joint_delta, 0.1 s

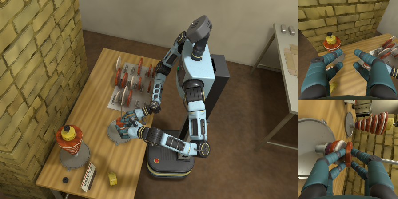R joints 25 0 -87 78 -45 -62 90, 437 149 130, 88 29 -37, 35 12 93, 9, tips 19 -12 131, 19 13 131, -19 12 131, -19 -12 131. L joints -20 51 49 120 97 -72 60, 451 387 440, 72 -49 -48, -56 -83 0, 26, tips 19 21 131, 19 -21 131, -19 -21 131, -19 21 131. Torso joints 852. Base. Camera 421 1056 1531, -8 -61 -78, -99 0 10

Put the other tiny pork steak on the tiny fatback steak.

R499500502501509502493502t500498500i500502500m500502500r500498500 L500500500500500500500499t500500500i500500499m500500500r500500500 B500500500
